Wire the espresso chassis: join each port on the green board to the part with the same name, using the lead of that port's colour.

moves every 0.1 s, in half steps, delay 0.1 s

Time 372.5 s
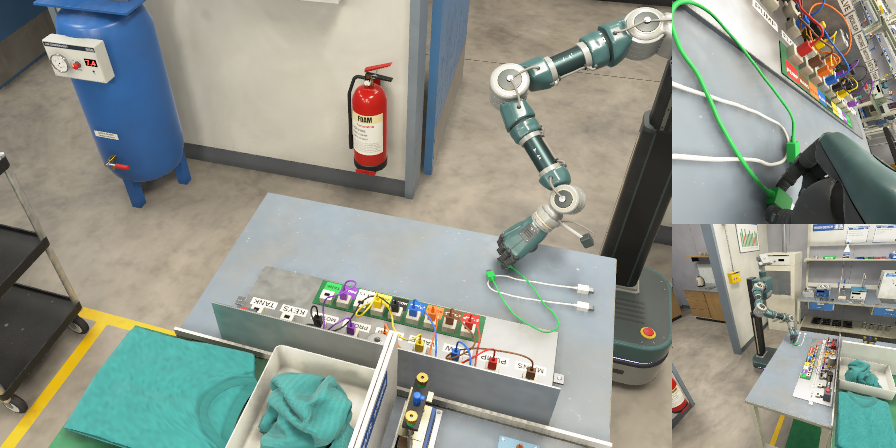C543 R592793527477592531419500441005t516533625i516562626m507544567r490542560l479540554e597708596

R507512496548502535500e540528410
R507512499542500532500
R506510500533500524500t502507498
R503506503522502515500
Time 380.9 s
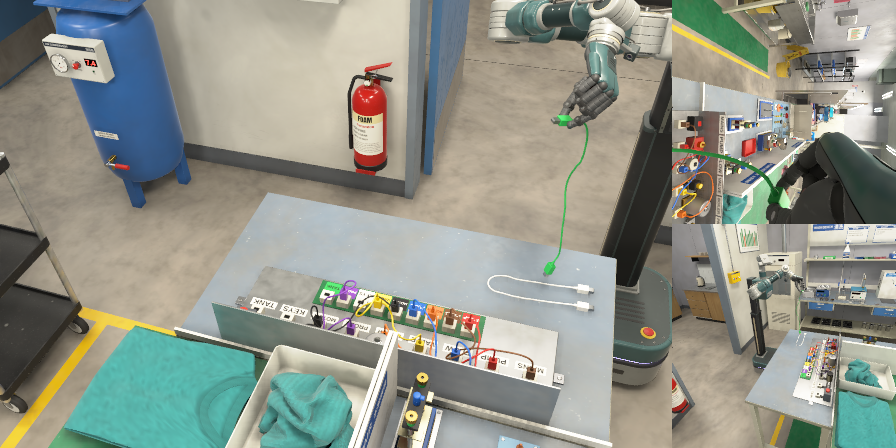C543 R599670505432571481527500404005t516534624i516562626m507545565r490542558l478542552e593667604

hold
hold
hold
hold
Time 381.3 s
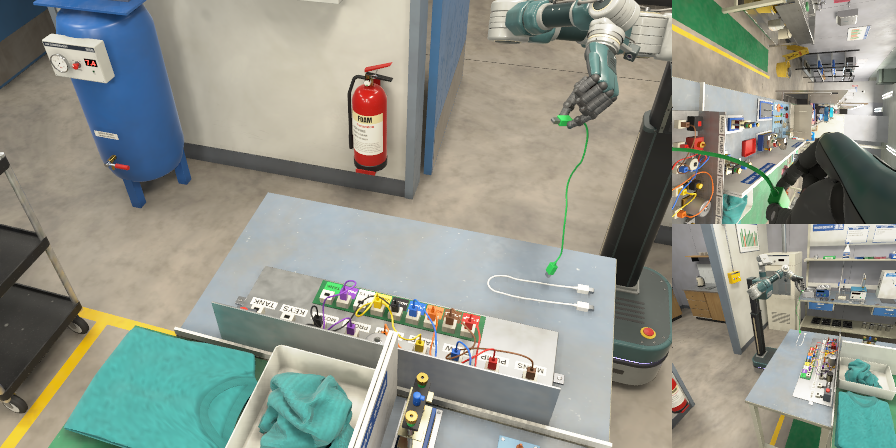C543 R599670505432571481527500404005t516534624i516562626m507545565r490542558l478542552e593667604

hold
hold
hold
hold
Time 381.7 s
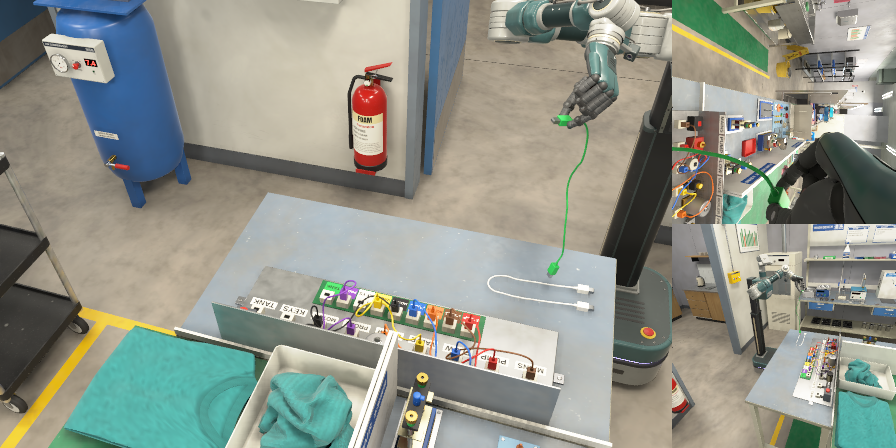C543 R599670505432571481527500404005t516534624i516562626m507545565r490542558l478542552e593667604

hold
hold
hold
hold
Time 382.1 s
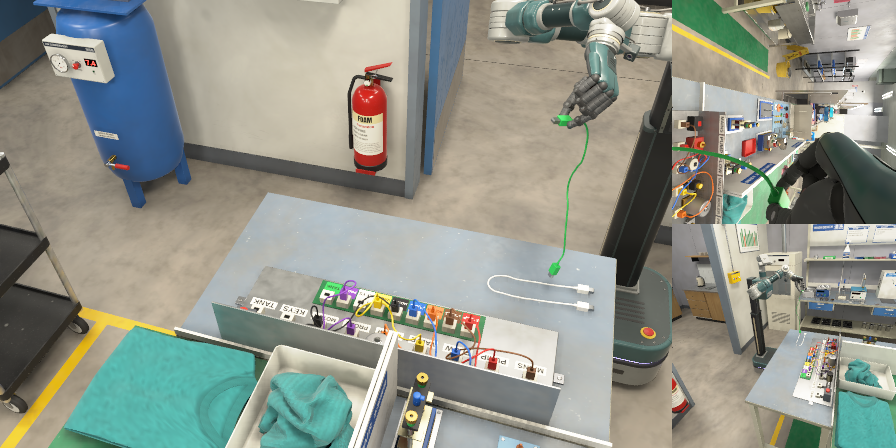C543 R599670505432571481527500404005t516534624i516562626m507545565r490542558l478542552e593667604

hold
hold
hold
hold
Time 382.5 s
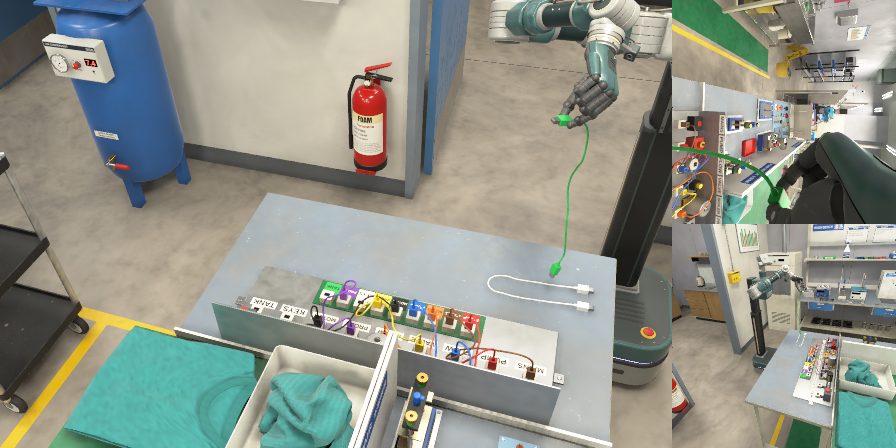C543 R599670505432571481527500404005t516534624i516562626m507545565r490542558l478542552e593667604

hold
hold
B501498500
B504492500
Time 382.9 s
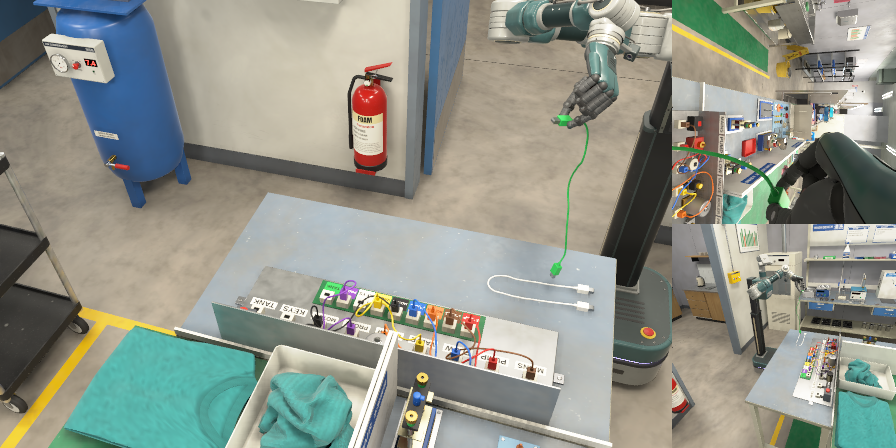C543 R599670505432571481527500404005t516534624i516562626m507545565r490542558l478542552e593667604

B509483501
B514473501
B518465501
B521458501
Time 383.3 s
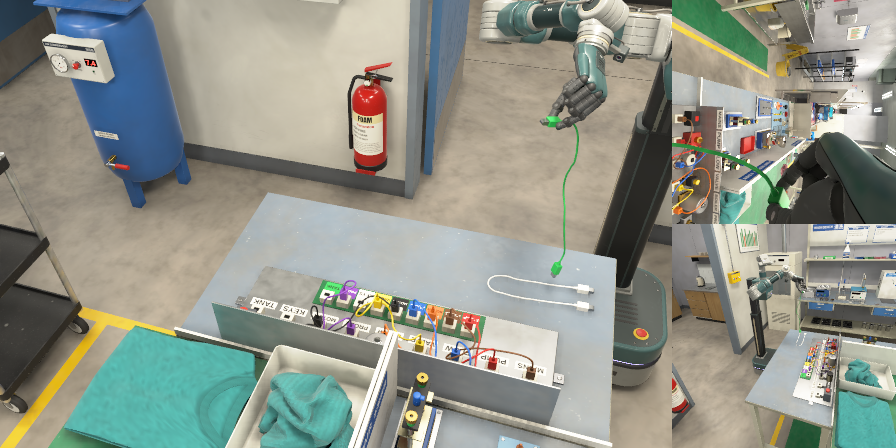C543 R592670503432571481527500404005t516534624i516562626m507545565r490542558l478542552e587667603

B524454501
B525452501
B525452501
B524453502
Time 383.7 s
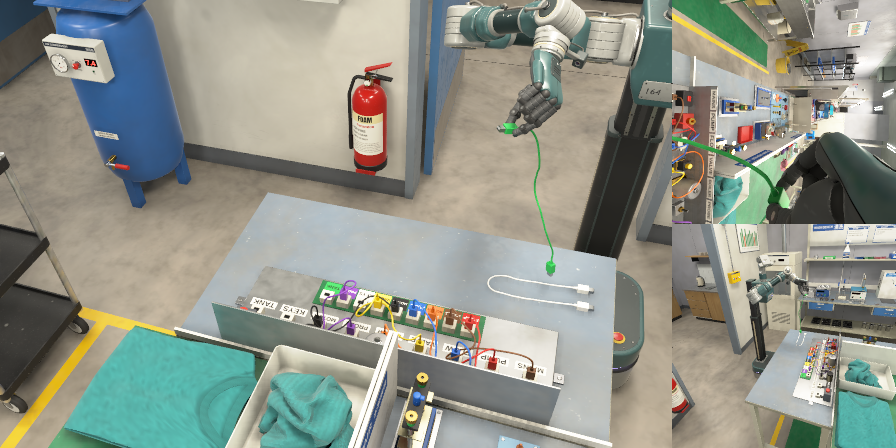C543 R570671500432571481528500404005t516534624i516562626m507545565r490542558l478542552e567667600

B523456501
B520461501
B516468501
B512476501
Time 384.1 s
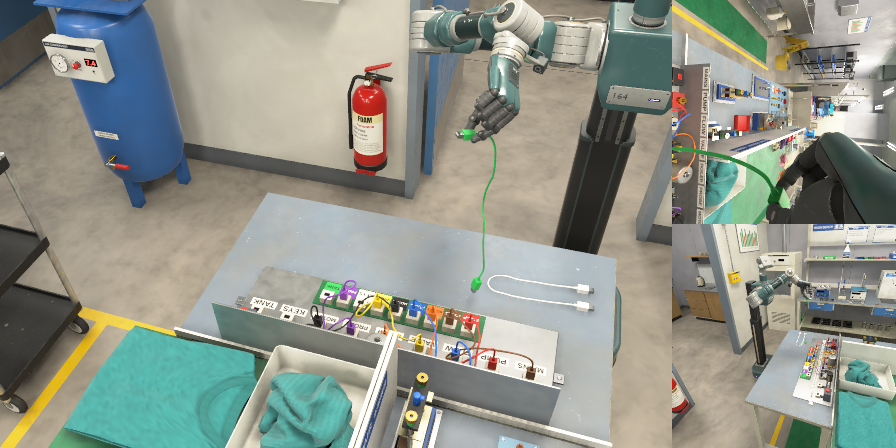C543 R551671496432571480528500404005t516534624i516562626m507545565r490542558l478542552e546667596

B508484500
hold
hold
hold
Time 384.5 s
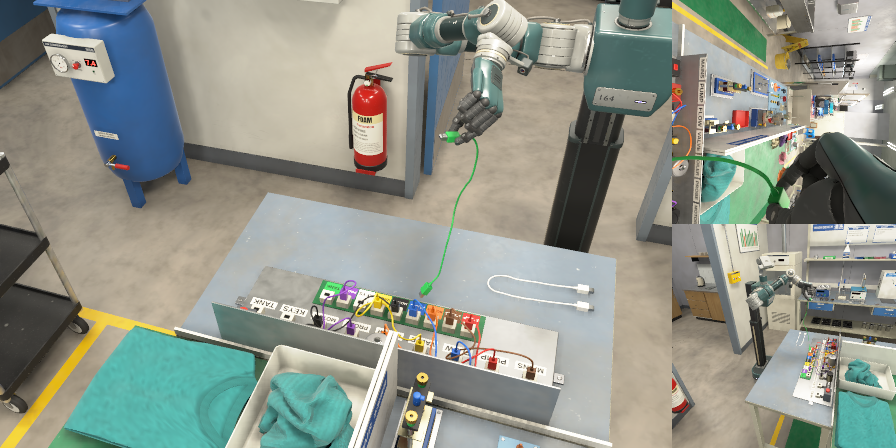C543 R545670495432571480528500404005t516534624i516562626m507545565r490542558l478542552e538667595

hold
hold
hold
hold
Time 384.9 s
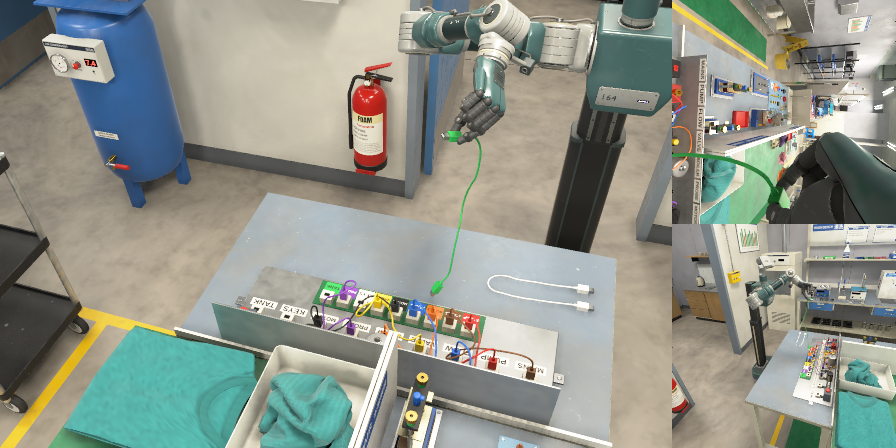C543 R546670496432571480528500404005t516534624i516562626m507545565r490542558l478542552e539667595

hold
hold
R504498502
R503498503t500509497i501491497l501499501
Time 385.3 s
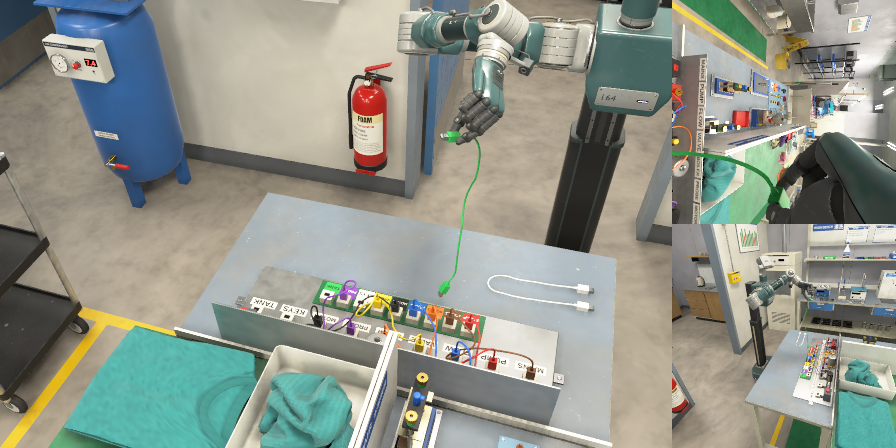C543 R546670496432571480528500404005t516534624i516562626m507545565r490542558l478542552e538667595

R488496513t501513496i502486496
R468492531t501517494i502483494l501500500
R439486557i503483494m500500499r500501499l500501499
R415482579501502499500
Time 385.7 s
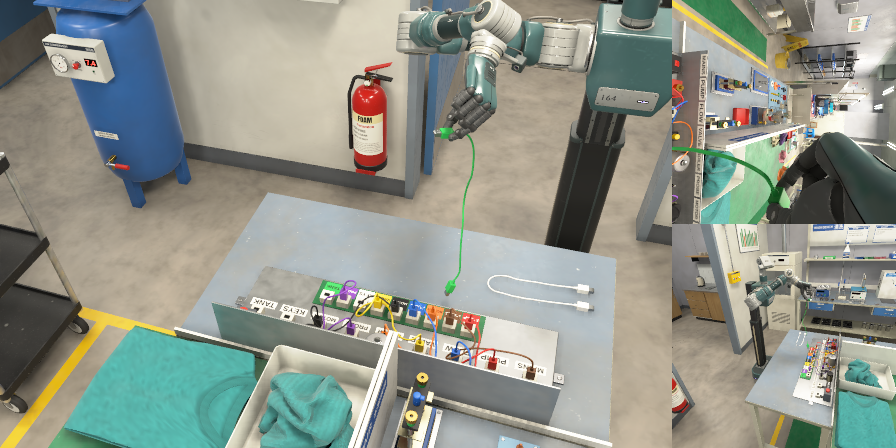C543 R541670499432571480528500404004t516534624i515562626m507545565r490542558l479541552e538668598

R398480590502506496500m500500498l500501499
R396480590500510494500
R397480589502512493500
R396482587502516490500
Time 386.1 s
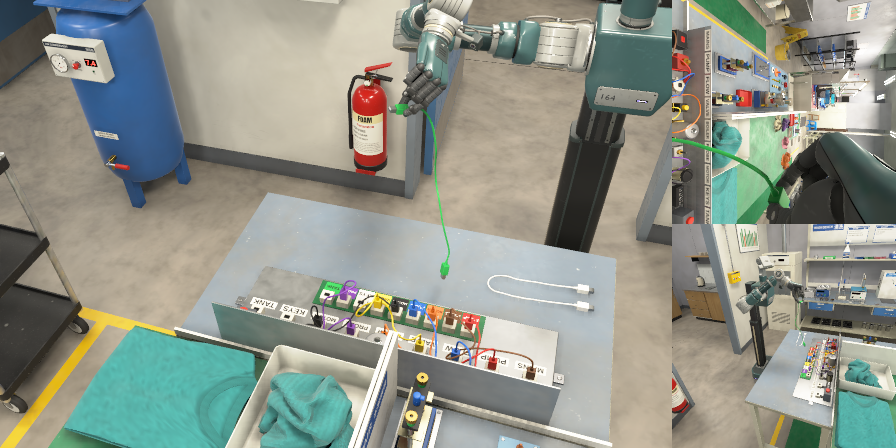C543 R520666517434573484524500403004t516534624i516562626m507545563r490543557l478542551e538674613

R396484587504520486500
R394484589504524483500t501518494i502482494r499500499
R394486589502528482500t502521492i503479492
R393490587501530480500t503524490i504475490
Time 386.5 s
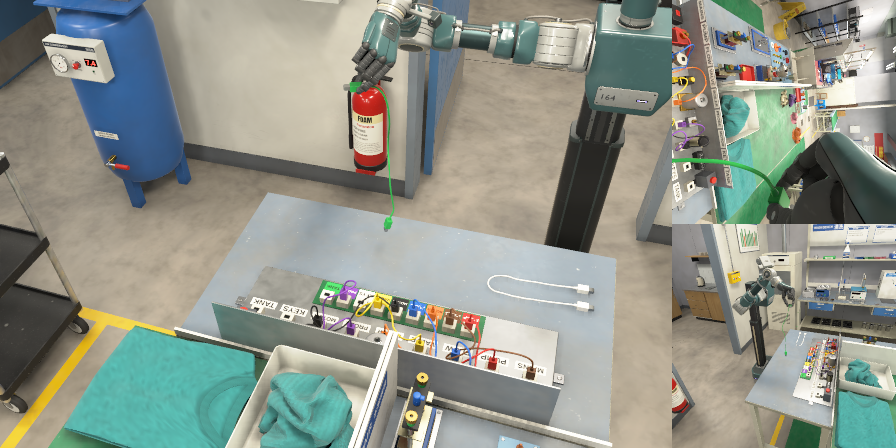C543 R498663535440580494510500400004t516534624i515562626m507545563r490543556l478542551e538676620

R393496587500536476500t503527488i505472488
R392500586499540472500t504530487i505469486e500480482
R390508584495544470500t504532485i504466483e497472476
R389516583493550468500i505466483e499466466
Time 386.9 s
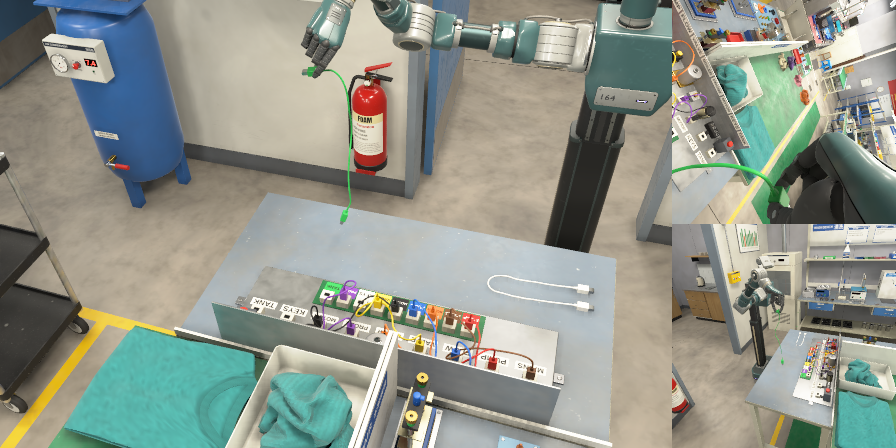C543 R476663553457590507484500401003t516535624i516562626m507545563r489543556l478542551e538675619

R401530575491550468500
R414538563486550469500
R425550554483550472500
R432576544479554470500
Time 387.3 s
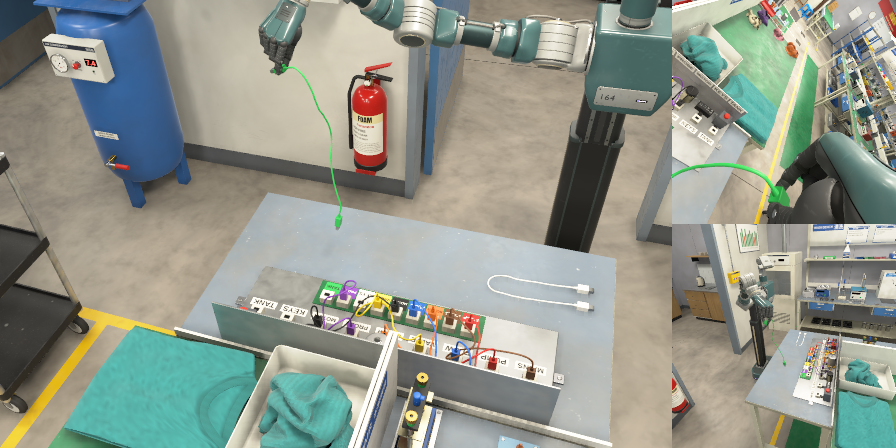C543 R457671568482598510452500413003t516535624i516561626m507545563r489543556l478542551e538668612

R442606531476556470500
R461628513476554473500
R485634495477548480500
R507632478477544486500
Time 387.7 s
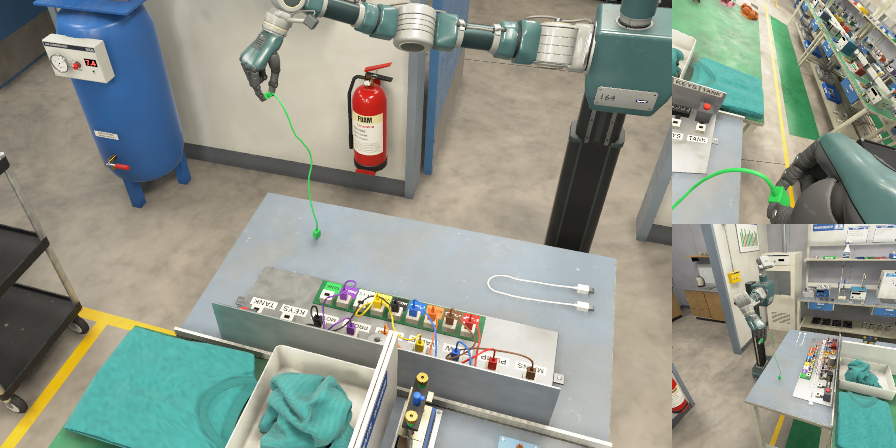C543 R446693572504600497423501436003t516535624i516561626m507545563r489543556l478542551e538670608

R523626463475540487500
R534622445475538487500
R541618432475536487500
R547610418475536490500
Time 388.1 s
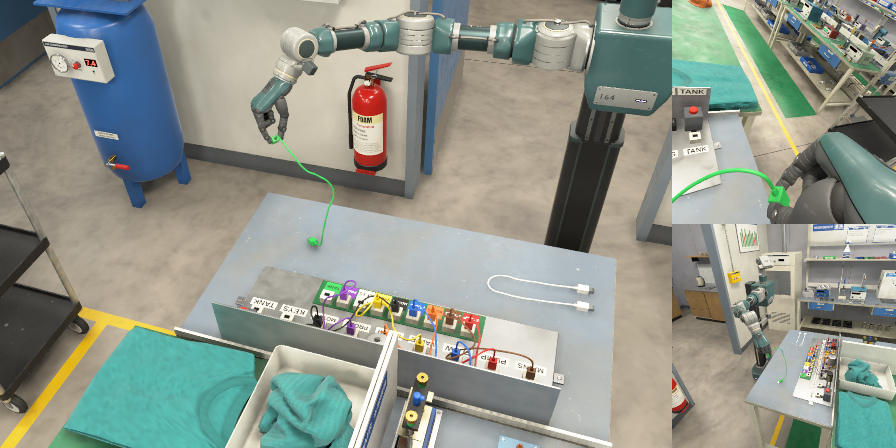C543 R451722562509597477407500463003t516535624i516561626m507545563r489543556l478542551e540682627

R550600412474536491500
R555586405471538494500
R555574403471540494500t505531485i506468485
R554562404470540497500t504524490i504475490r500501499l500500499
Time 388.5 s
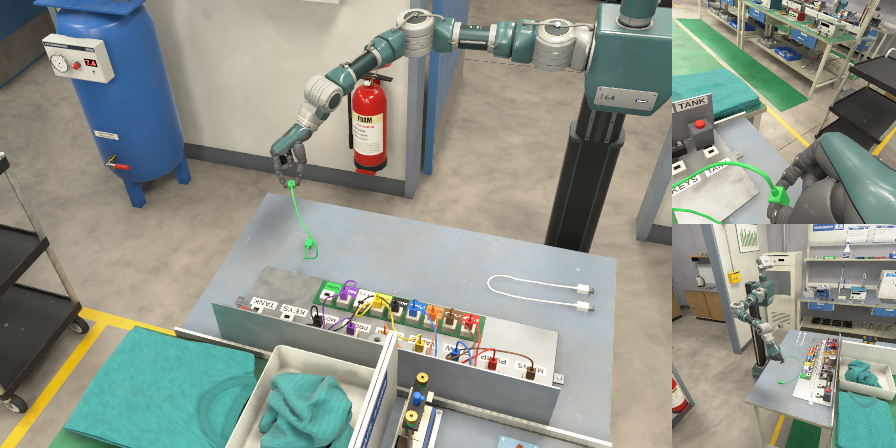C543 R459738545505591460401499485003t516535624i516561626m507545563r489543556l478542551e540683628

R551554407472538498500t503516494i502483494m500501499
R549552408473538500500t502515495
R548554406472538501500m499500500
R547562405473538503500e489534416
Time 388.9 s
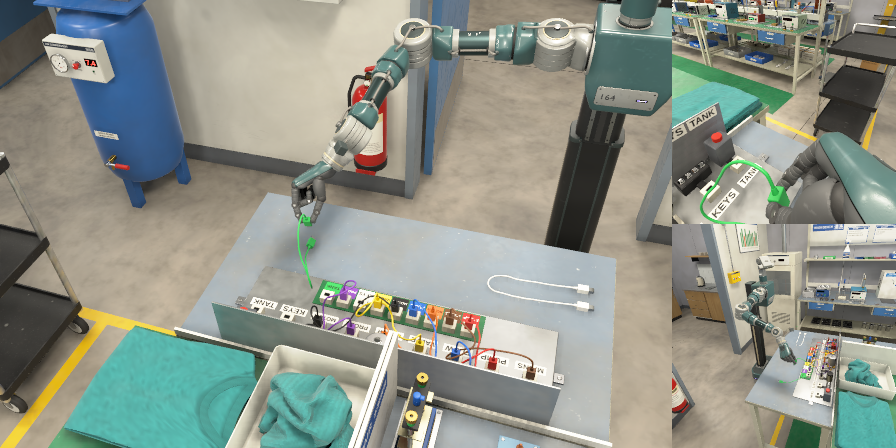C543 R469751523491581442401500515004t517534624i515562626m507545562r490544555l478542550e538688617

R544576405476536506500e494544401
R538584410478532506500
R529588434487520503500t501517494
R517576458493510501500
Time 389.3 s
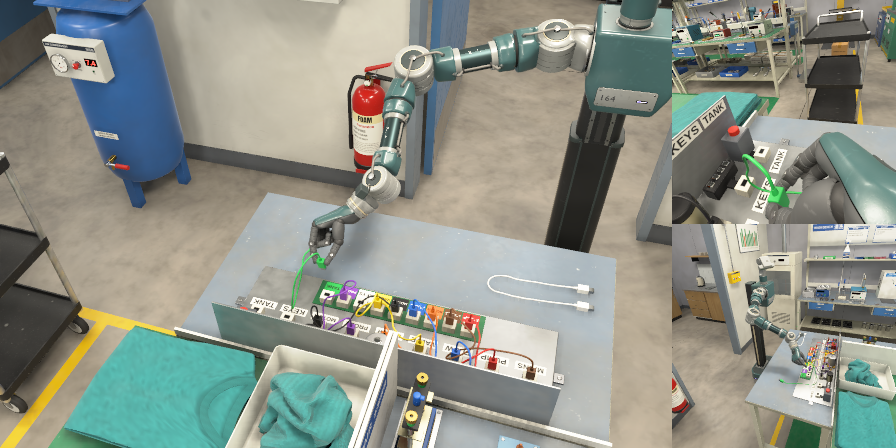C543 R476766506477572435406500534004t517534624i515562626m506545562r490544555l478542550e537695602

R505556482
R505538493499502501500
R503518500
hold
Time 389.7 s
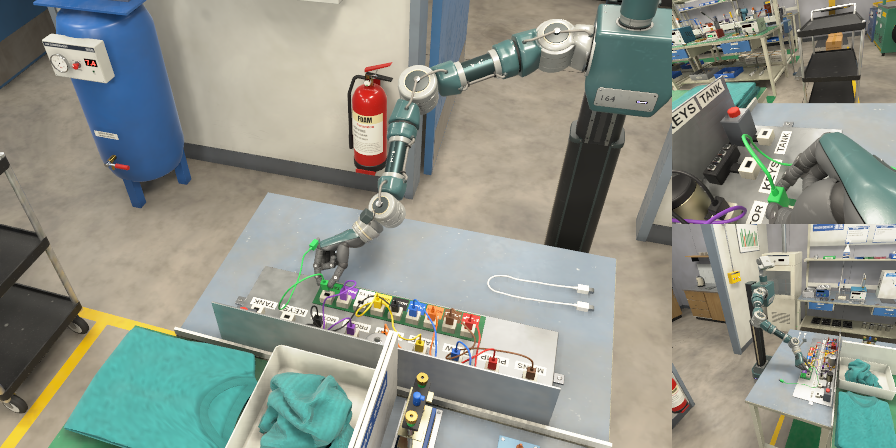C543 R477777502474571434407500537004t517534624i515562626m506545562r490544555l478542550e539703592

hold
hold
hold
R503498503501498507500
R502502506503496513500
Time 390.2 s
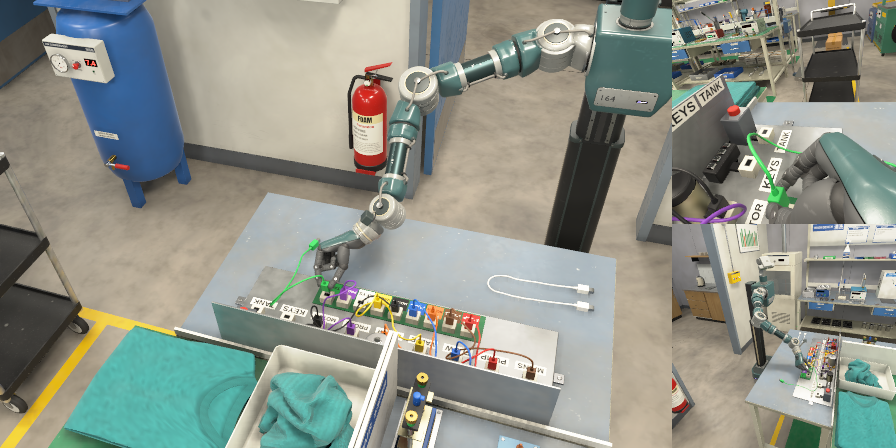C543 R477777502474571434407500537004t517534624i515562626m506545562r490544555l478542550e540704592

R504506507503494516500
R505508506502494514500
R505510503501496510500
R504512502
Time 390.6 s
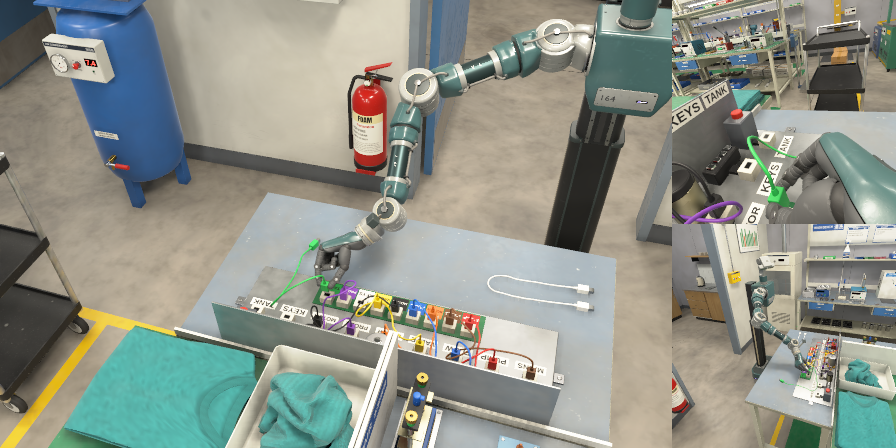C543 R477779503470569435406490533004t517534624i515562626m506545562r490544555l478542550e540705592

R503510500e506518495
R503510500e507520496
R503512503e507520496
R503510503e506518498
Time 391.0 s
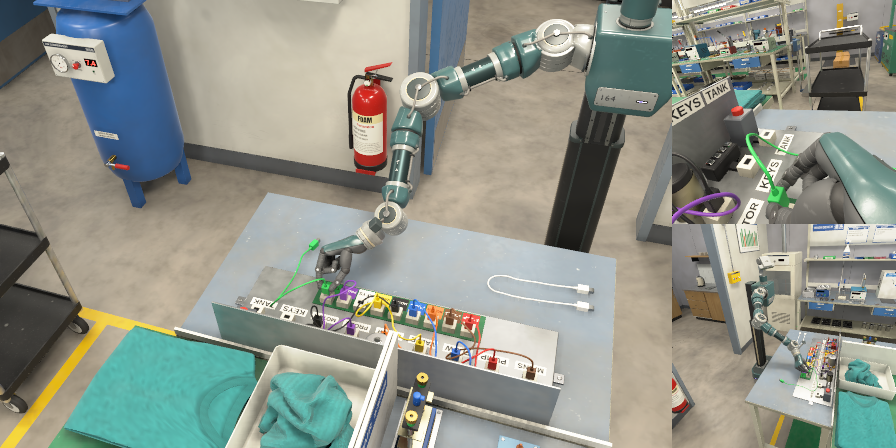C543 R477781503469569435406489533004t517535624i515562626m506545562r490544555l478542550e541709592

R503510503t500520492i504479492
Rt500523490i505475490
Rt500526489i505472488
Rt500529487i506469486
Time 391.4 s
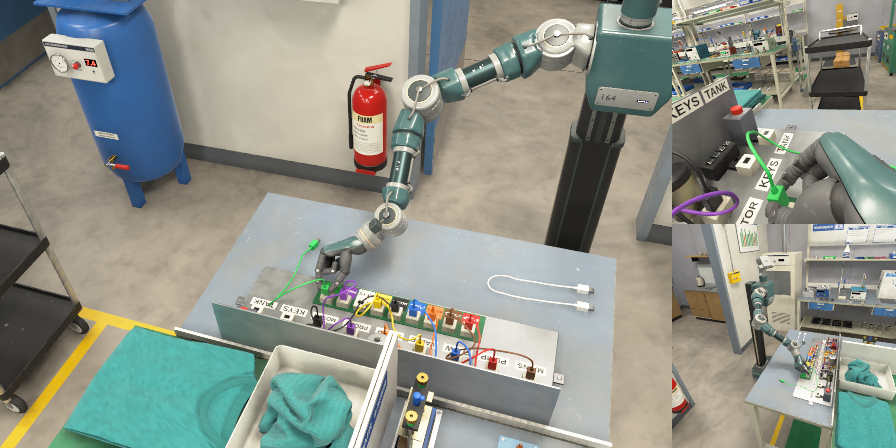C543 R477782503469569434406489533003t518535624i515562626m506545562r490544555l478542550e541710592

Rt501531485i507466483
Rt501533484i507464482
hold
R505506503
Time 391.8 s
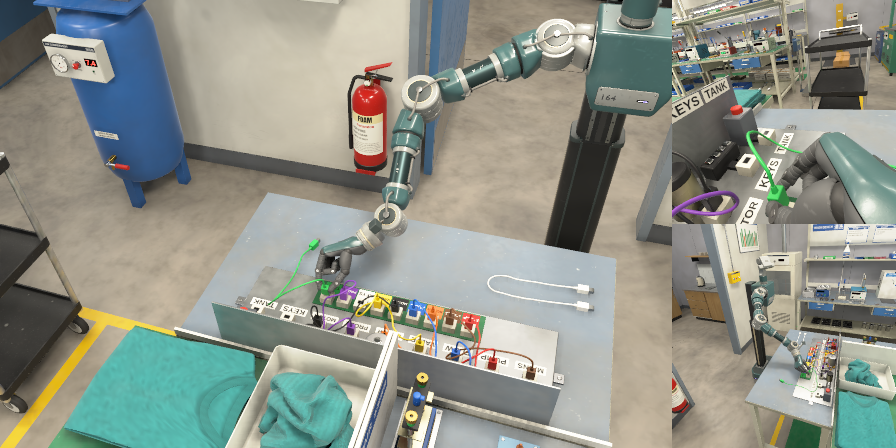C543 R477782503469569434406489533003t518536624i515562626m506545562r490544555l478542550e541710592

R507508505
R505510506e504512502
R507510507e504514504
Re504512504
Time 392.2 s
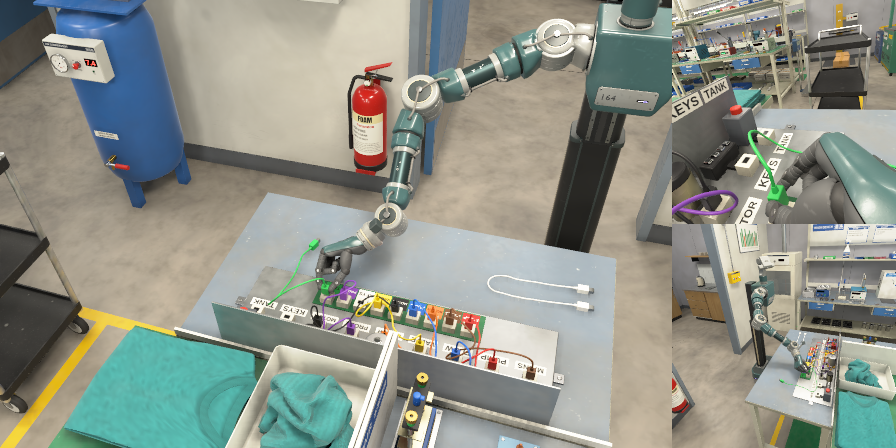C543 R477782503469568434406489533002t518536624i515562626m506545562r490544555l478542550e542710592

hold
Rt499532484
hold
hold
R505512503t500535482i508461479
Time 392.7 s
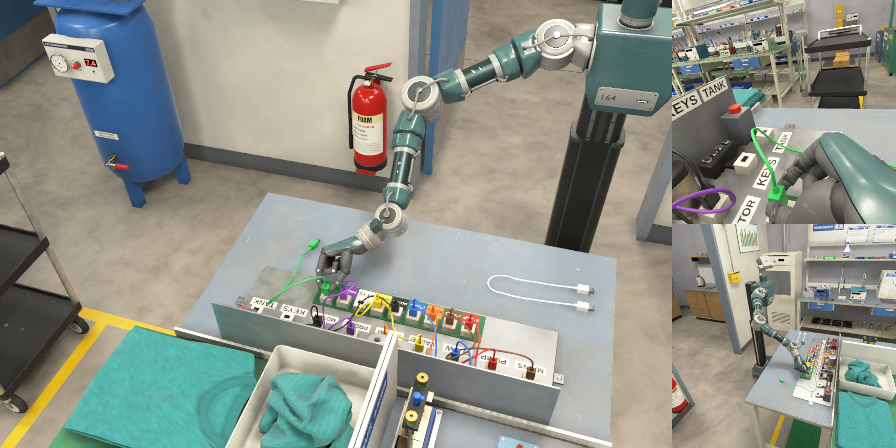C543 R477783504469569434406489533002t518536624i515562626m506545562r490544555l478542550e542711593

R505516503
R505518503i508460478e507520496
R505520503e509522498
hold
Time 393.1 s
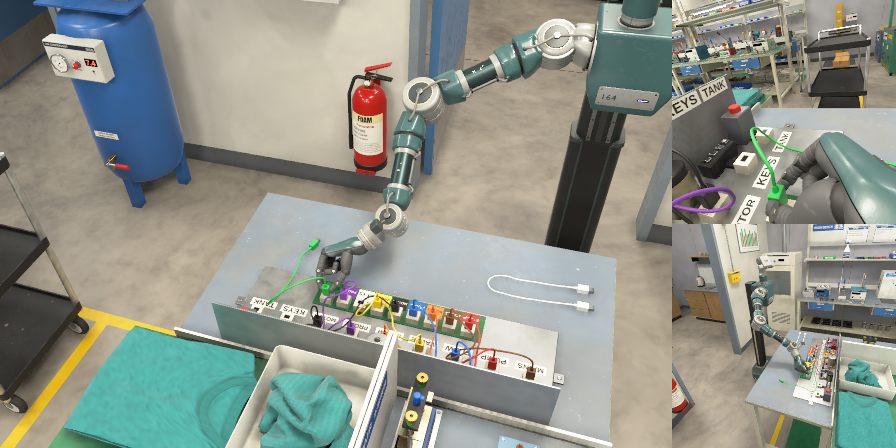C543 R477783504468568434406488533002t518536623i516562626m506545562r490544555l478542550e542712593

hold
hold
R507524502502500506500
R510532502502500511500t497534482
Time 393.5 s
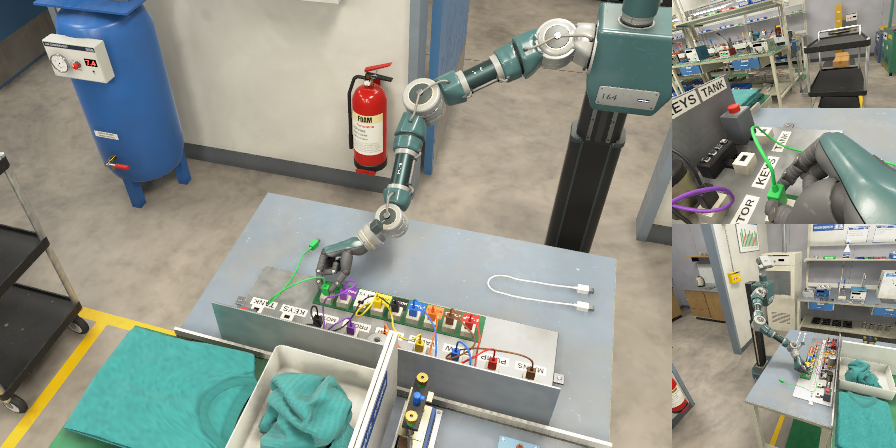C543 R477783504468568434406488533002t519536623i516562626m506545562r490544555l478542550e543714594

R510534502504500510500t501534482e515534492
R510536502505500506500e514532495
Re511524498
R505524503
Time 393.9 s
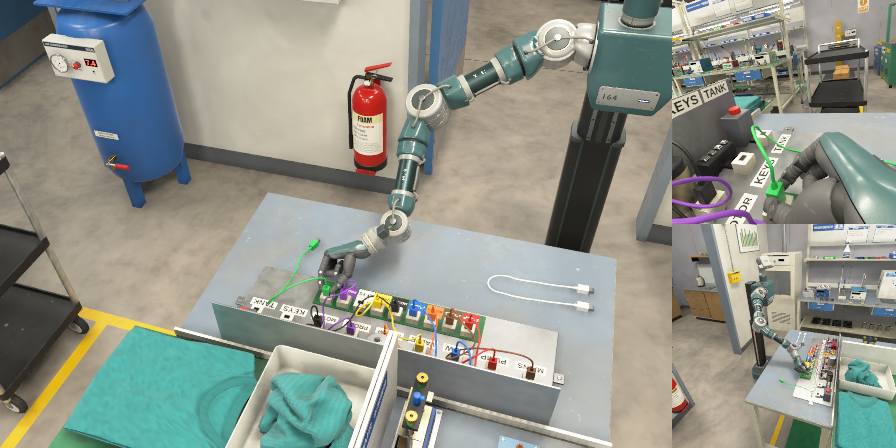C543 R478786504463566434408480533001t523538623i516563626m506545562r490544555l478542550e544718593

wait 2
R504522502
hold
R504520502
R504508499e504510502
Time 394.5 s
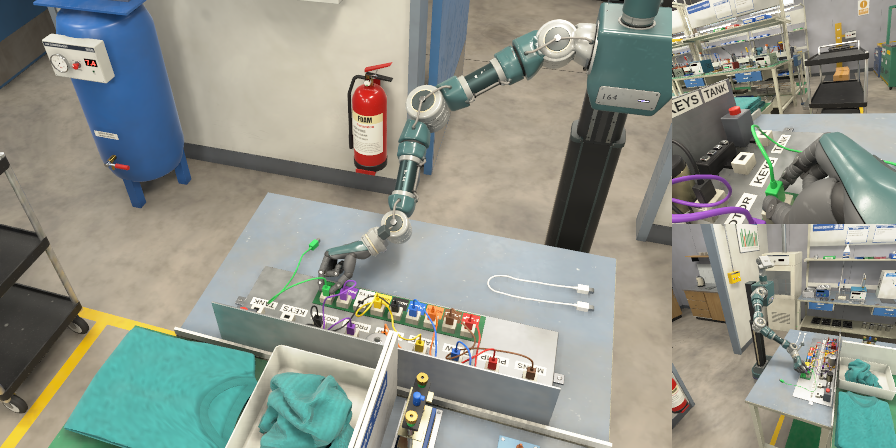C543 R478786504463565434408480533001t523538623i516563626m506545562r490544555l478542550e545719593

R503494497e502506509
R503488497e501502507
R501486499
hold
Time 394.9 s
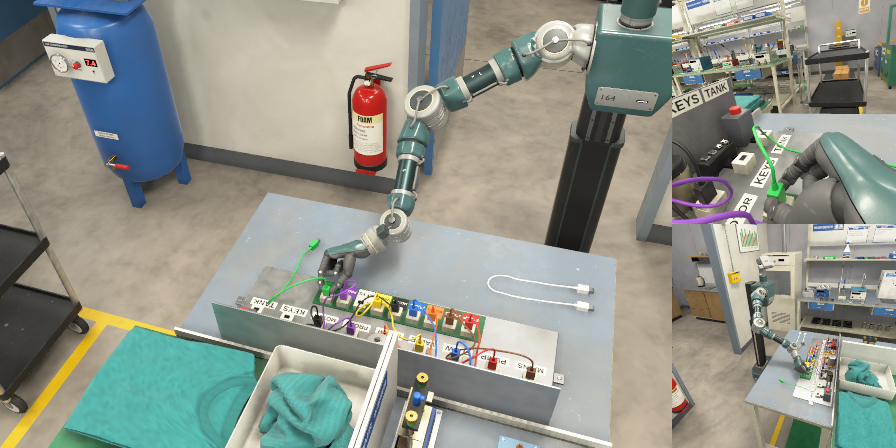C543 R478785504464567435407481532001t521538623i515563626m506545562r490544555l478542550e545719595

Rt500530485i508463481
Rt501534483i509460478
Rt501534482
R504496502
hold
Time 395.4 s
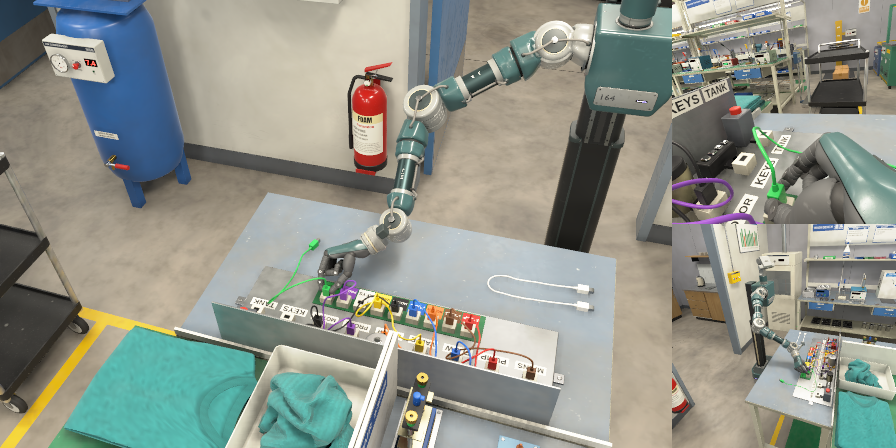C543 R478785504464567435407481533002t520537623i515562626m506545562r490544555l478542550e545719595

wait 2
Rt501530485i507465483
Rt500513495i502484495
Rt500499500i500501500
Rt500499500i500501500
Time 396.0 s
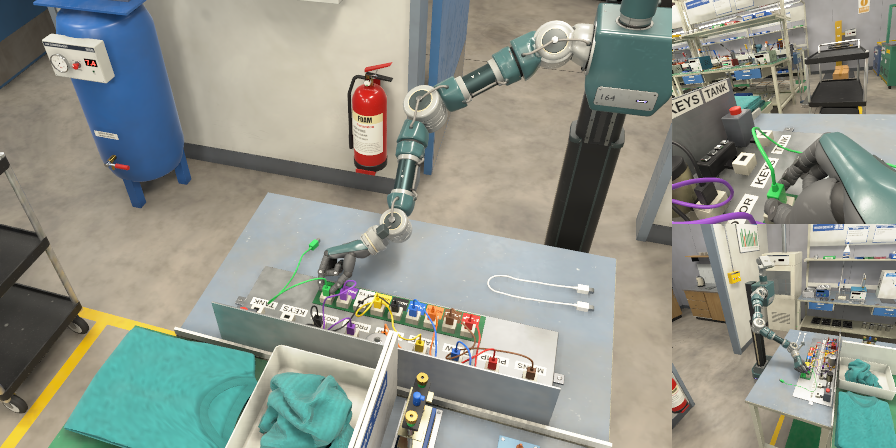C543 R478785504464567435407481533003t520537623i515563626m506545562r490544555l478542550e545719595

Rt500498500i500501500
Rt501498500i500501500
Rt500496500i500503499m500500501
Rt498492501i500505499m500500502r500499502l500499501
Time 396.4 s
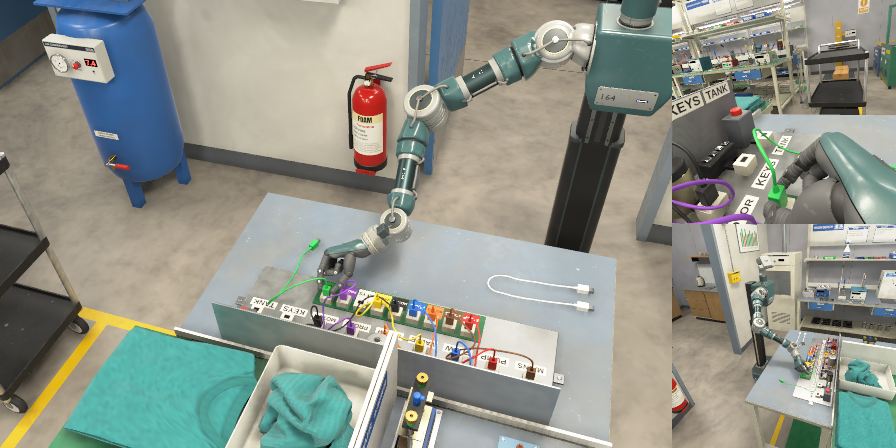C543 R478784504463567435407481533006t520534623i515566627m506545562r490544555l478542550e545719595

Rt496490501i500503499m500499507r500498506l500499504
Rt495490501i500501500m500497506r501496506l501498507
Rt495492501i500499500m500499507r500498506l501499505
R505490503t496493501m500500505r500500504
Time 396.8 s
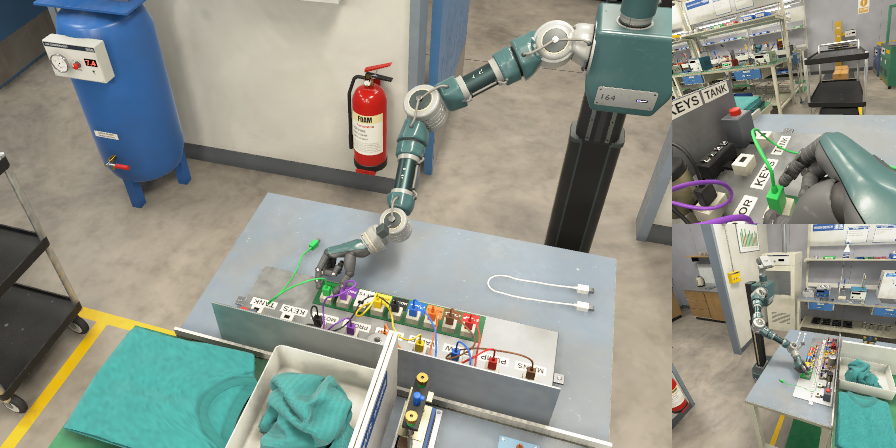C543 R478784504463567435407481533015t515526624i515570626m506542569r490540562l478540556e545719595

R507478507r500501503l500500502
R510460515m500500502r500500502
R511446522t501497500i500499500m500501502r500500502
R511426525t502498500l501500501
